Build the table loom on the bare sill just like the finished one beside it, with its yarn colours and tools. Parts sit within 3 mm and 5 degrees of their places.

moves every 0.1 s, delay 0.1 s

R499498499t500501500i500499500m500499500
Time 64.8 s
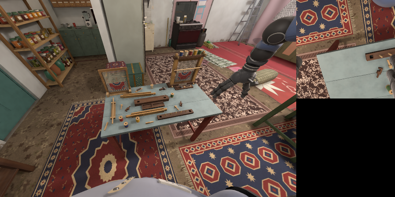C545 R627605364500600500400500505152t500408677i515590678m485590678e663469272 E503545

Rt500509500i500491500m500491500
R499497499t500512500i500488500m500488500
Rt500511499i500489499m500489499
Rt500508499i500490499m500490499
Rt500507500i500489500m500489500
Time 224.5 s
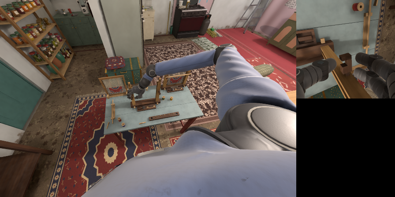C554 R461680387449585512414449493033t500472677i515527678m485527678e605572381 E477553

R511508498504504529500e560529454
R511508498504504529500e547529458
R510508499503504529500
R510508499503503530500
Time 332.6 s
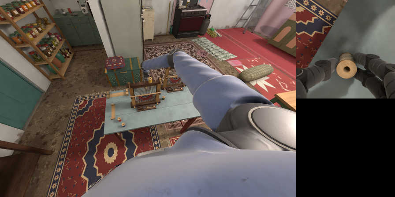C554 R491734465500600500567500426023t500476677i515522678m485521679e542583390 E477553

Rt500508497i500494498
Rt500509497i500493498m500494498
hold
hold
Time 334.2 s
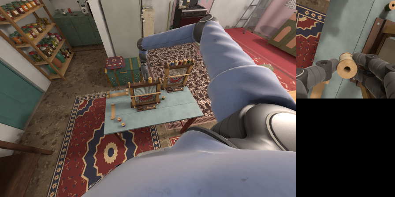C554 R486669443500600501544501410021t500477677i515521678m485520678e574542393 E477553

R491441467499509499500e508471497
R488444462498509499500e506475497
R487452456498509500500e506481497
R487460454499508500500e504482497
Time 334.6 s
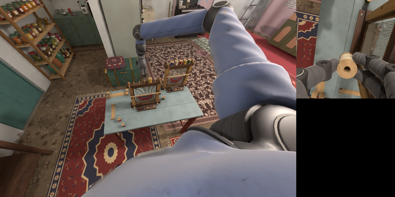C554 R482648430500600501533501406021t500477677i515521678m485520678e578532392 E477553

R488469457499507499500e498475497
R489477462498506500500e493467496
R491485471498504500500e490471497
R493490479499503499500e492475497
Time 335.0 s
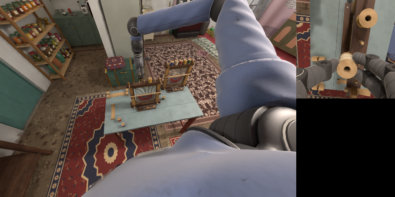C554 R478636413500600501523501403021t500477677i515521678m485520678e579520390 E477553

R495496486499502500500e493484498
R497500490499501500500e496492499
R499501493e497498500
R499502496e498503501
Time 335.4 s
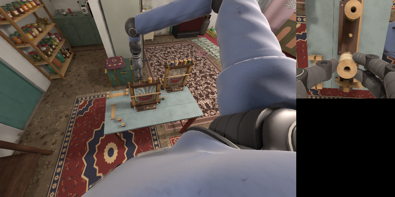C554 R477635407500600500521500402021t500477677i515521678m485520678e576512389 E477553

Re500503501
R499499498
hold
hold
hold
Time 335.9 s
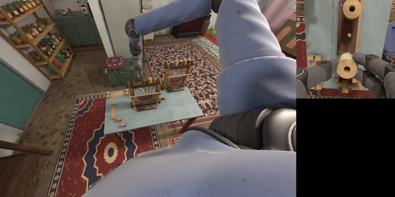C554 R477636407500600500521500402021t500477677i515521678m485520678e576512389 E477553

R500500498
R501503497
R502504497
R501504498
R500504498
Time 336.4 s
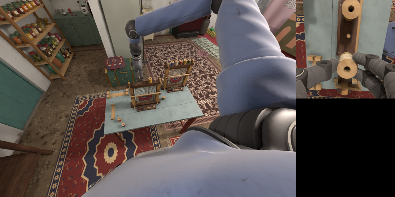C554 R478638406500600500521500402021t500477677i515521678m485520678e576513389 E477553

R500504498
R500504498
R499504498
R499504499
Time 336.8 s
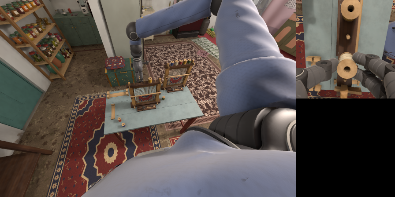C554 R478640406500600500521500402021t500477677i515521678m485520678e576514390 E477553

R500504499
R500504498
R499504498
R499505498
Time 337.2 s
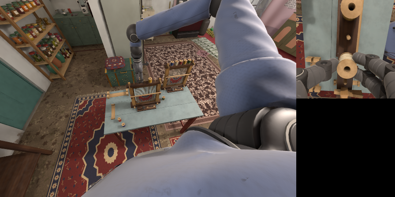C554 R478643406500600500521500402021t500477677i515521678m485520678e576516390 E477553

R500505498
R500504498
R499504498
R499502499
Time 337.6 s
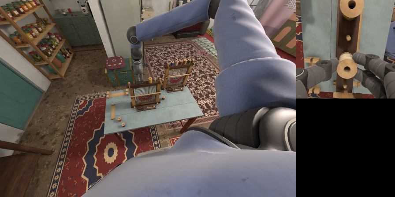C554 R478645406500600500521500402021t500477677i515521678m485520678e575518391 E477553

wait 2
Rt500507498m500496499
Rt500503499i500497499m500498500
Rt500499500i500501500m500501500
Rt500498500i500502500m500502500
Rt500497500i500503500m500503500
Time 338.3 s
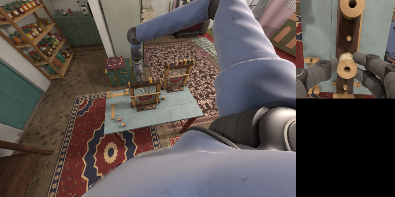C554 R478646406500600500521500402024t500476677i515523678m485521678e575518391 E477553

Rt500496500i500504500m500504500
Rt500496500i500504500m500506500
Rm500504500
hold
hold
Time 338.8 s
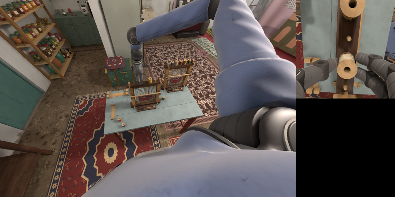C554 R478646406500600500521500402033t500472677i515527678m485527678e575518391 E477553

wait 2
R499487498t500497500i500503500m500503500
R500475497500501500500e503486496
R501466490500502500500
R502466480499504499500
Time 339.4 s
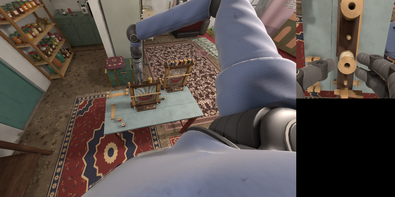C554 R478639405500600500520500402038t500469677i515530679m485529679e578512389 E477553

R500484467499509499500
R496506457500514500500
R488528456500516500500e487517507
R479541461499516500500
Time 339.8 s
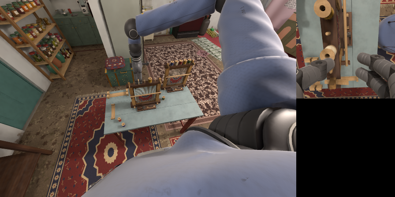C553 R478634394500600500507500400039t500468677i515530679m485530679e578512389 E477553

R473548464499516499500
R472550467500516500500
R473549468500515500500e465538509
R474549469500515501500e466537507
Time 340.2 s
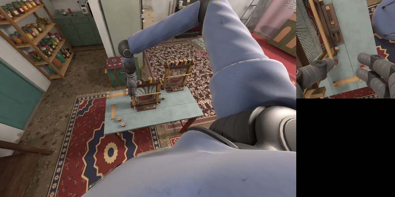C554 R468655378501600500482500402040t500468677i515530679m485530679e563525394 E477553

R474549469501515501500
R473549469501515501500
R473550469500515500500
R473549470500515500500e464546497
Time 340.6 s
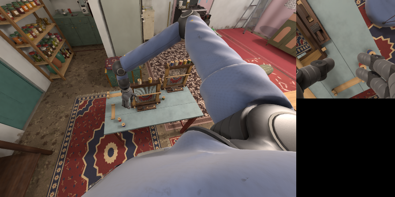C554 R455680363501600500457500410040t500468677i515530679m485530679e541548396 E477553

R473549470500515501500e465545494
R473549469501515501500e467546492
R474548470501515501500e468547489
R477544473500514501500e473542488
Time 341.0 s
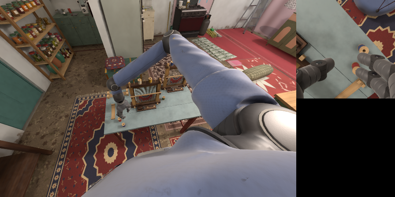C554 R443702350501600499438500422040t500468677i515530679m485530679e525568392 E477553

R482538478500511501500
R486530484501508501500
R491521490501505501500
R496513495
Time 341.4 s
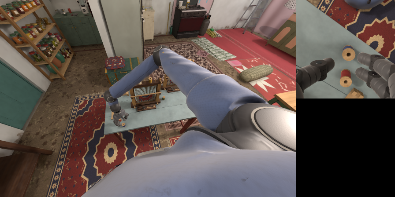C554 R436718342501600499427500432040t500468677i515530679m485530679e518579388 E477553

R499506497500500500500
R500501498500500500500
hold
hold
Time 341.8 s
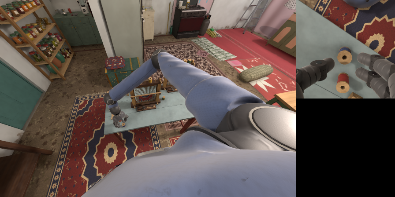C554 R435721341501600500425500433040t500468677i515530679m485530679e516582387 E477553

R501506500
R503515500
R503522500
R501525500e499515495
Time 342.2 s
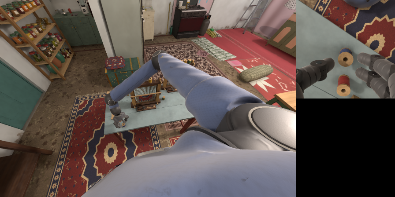C553 R436725341501600500425500433040t500468677i515530679m485530679e517585386 E477553

R500521499e497511496
R499513498
hold
R500500499
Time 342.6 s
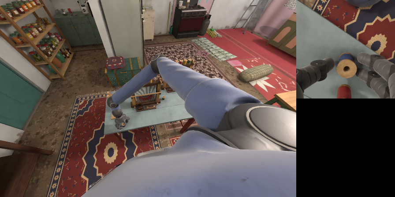C554 R436734341501600499425500433040t500468677i515530679m485530679e516590384 E477553

hold
hold
Rt500505500i500495500m500495500
Rt500506500i500494500m500494500
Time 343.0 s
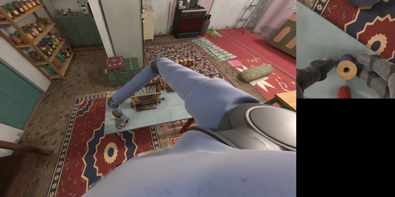C554 R436734341500600500425500433039t500468677i515530679m485530679e516590384 E477553

Rt500506500i500494500m500494500
Rt500506500i500494500m500494500
Rt500506500i500494500m500494500
Rt500501500i500494500m500494500
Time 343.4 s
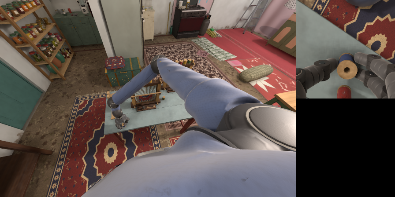C554 R436734341500600500425500433026t500475677i515524679m485524679e516590384 E477553

Rt500503499i500497499m500497499
Rt500507497i500496498m500496498
Rt500511496i500495497m500495497
hold
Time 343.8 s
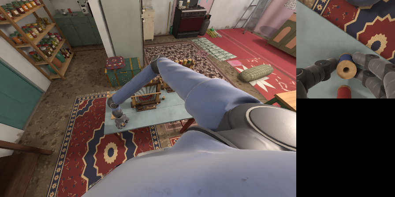C554 R436734341500600500425500433024t500475677i515522679m485521679e516590384 E477553

Ri500493498m500493498
hold
hold
R501487500500499500500
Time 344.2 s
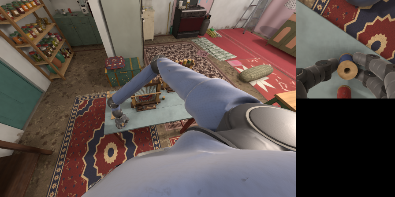C554 R436734341500600500425500433023t500477676i515522678m485522678e516590384 E477553

R503474502500498500500
R509460508500494500500
R516450513500490500500e520460515
R521445518500487500500e525452516
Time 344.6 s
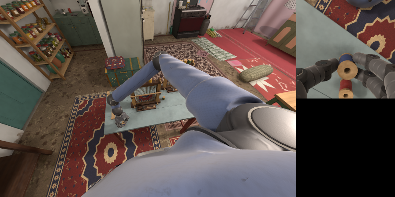C554 R439724343500600500429500430023t500477676i515522678m485522678e520583387 E477553

R524445520500485500500e530453514
R525444521500485499500e532452512
R526443521500485499500e533451509
R525443522500485499500e537452507
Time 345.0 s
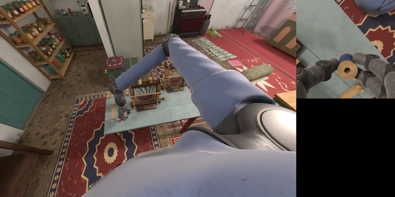C554 R448700352499600500445500417023t500477676i515522678m485522678e532562394 E477553

R525444521500485499500e537454504
R525444521499484499500e538453501
R524444522499484499500
R522444526500484499500
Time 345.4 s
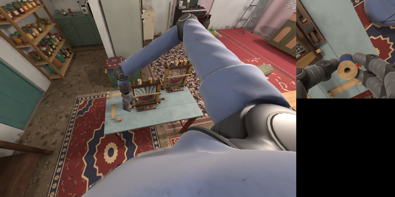C554 R460677362499600500466500406023t500477676i515522678m485522678e549541396 E477553

R520446529500484499500
R515447535500484499500e532462492
R509451539500484499500e523464491
R501459544500484499500e513473493
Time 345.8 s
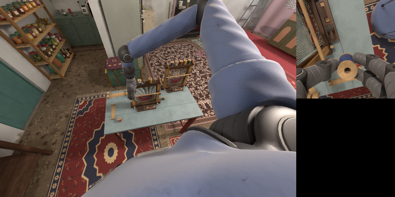C554 R469650377499600500493500400023t500477676i515522678m485522678e566519392 E477553

R495467546500486499500e502479495
R492475541500488499500
R493481533501491500500
R495487524501494500500
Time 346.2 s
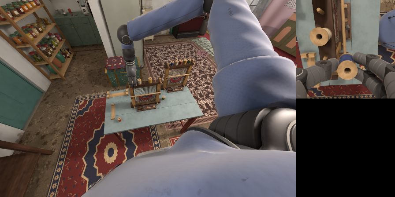C554 R467638394500600499512499401023t500477676i515522678m485522678e567512391 E477553

R497492516501495500500
R498497510501497500500
R498500506501498500500
R498502503
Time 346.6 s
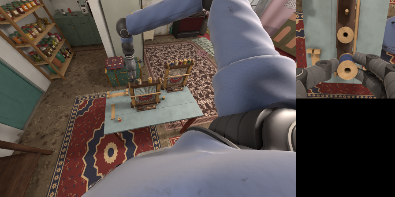C554 R466634404500600500520500402023t500477676i515522678m485522678e565510390 E477553

R499503500
hold
hold
hold
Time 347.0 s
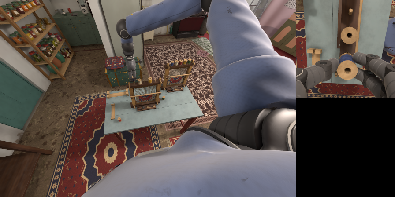C554 R465636404500600500521500402023t500477676i515522678m485522678e565511391 E477553

R499500498
R499502498499500499500
R500504498
R500505498
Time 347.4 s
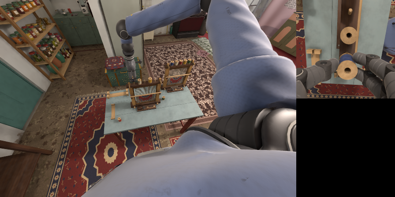C554 R465637404501600499520499402023t500477676i515522678m485522678e564511391 E477553

R500504498
R499503498
R499504498
R499505498
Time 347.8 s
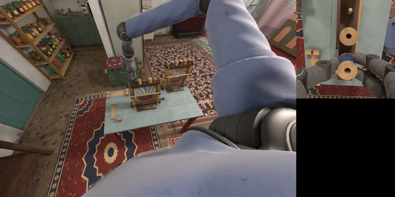C554 R466639404501600499520499402022t500477676i515522678m485522678e564513391 E477553

R499505498
R499505498e497503501
R499504498
R499504499
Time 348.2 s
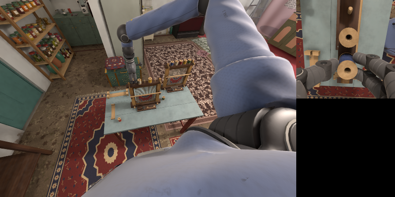C554 R466642404501600499520499402022t500477676i515522678m485521678e563514391 E477553

R499504499
R499505498
R499505498
R499504498
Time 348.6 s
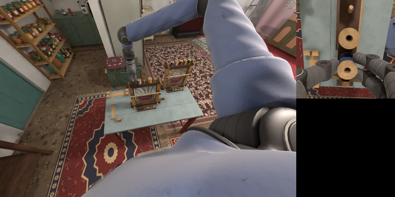C554 R466645404501600499521499402022t500477676i515522678m485521678e563515392 E477553

R499502499
R500501499500500500500
hold
hold
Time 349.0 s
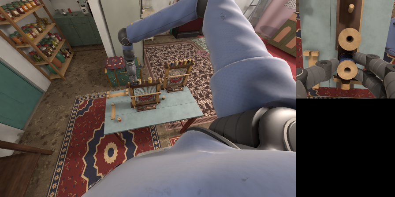C554 R466646404501600499521499402022t500477676i515522678m485521678e563517392 E477553

R499499498
Rt500504499i500496499m500497499
Rt500501500i500499500m500499500
Rt500499500i500501500m500501500
Rt500497500i500503500m500503500
Rt500496500i500504500m500504500
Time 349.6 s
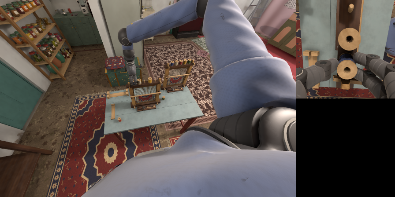C554 R466646404501600499521499402025t500476677i515523679m485522678e563517392 E477553

Rt500495500i500505500m500506500
Rt500497500
Ri500502500
hold
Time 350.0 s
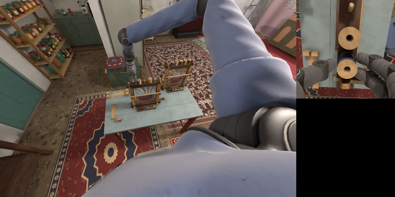C554 R466646404501600499521499402034t500471677i515528679m485527678e563517392 E477553

hold
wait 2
R499486499t500497500i500502500m500503500
R498473498
R492469493
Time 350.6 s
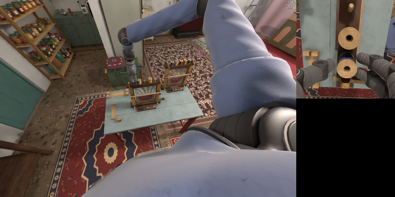C554 R466644404501600499521499402036t500470677i515529679m485528678e563515392 E477553

R482475486e486487498
R468493478e469495501
R456512470
R450526465499501499500
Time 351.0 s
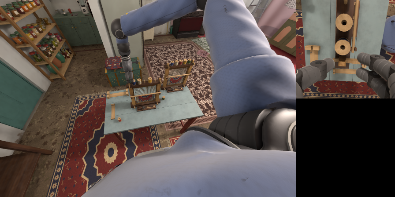C554 R455636397501600499520499402040t500468677i515530679m485531679e551511392 E477553

R452531464500504500500
R459538463500507501500e455530503
R466544462500510501500
R473548464501513501500
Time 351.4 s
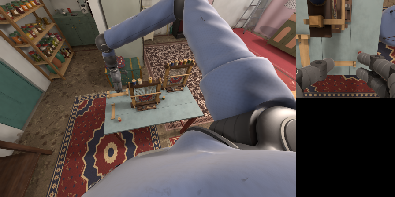C554 R436652382501600498513498401040t500468677i515530679m485531679e531524393 E477553

R478553465501515501500
R481557466501516501500e470547498
R484559469501516500500
R486560473501514500500
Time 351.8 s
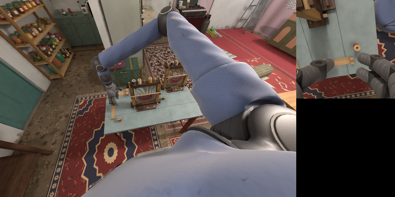C554 R428673369501600499493499400040t500468677i515530679m485531679e520539393 E477553

R489562475501512501500
R493561481501510501500e485549492
R497559487500507501500e490543492
R499552490500504501500
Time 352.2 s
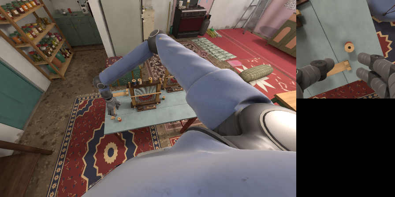C554 R423703358501600500473500404040t500468677i515530679m485531679e509565388 E477553

R500540494501503501500
R500527496
R500517497
R499507498
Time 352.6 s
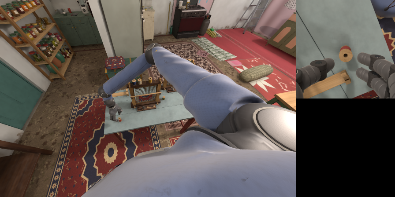C554 R423719356501600500469500405040t500468677i515530679m485531679e507575386 E477553

hold
hold
hold
R502507500
R503515501
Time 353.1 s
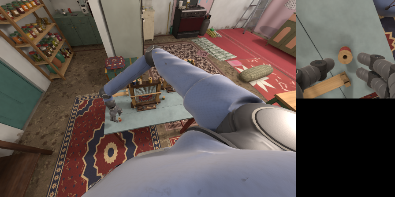C554 R423721356500600500469500405040t500468677i515530679m485531679e507576386 E477553

R502522500e499514496
R500525499e496516494
R500521499e498514495
R500512499
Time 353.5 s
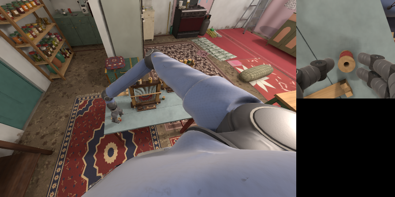C554 R423731356500600500469500405040t500468677i515530679m485531679e506582384 E477553

R500505499
hold
hold
hold
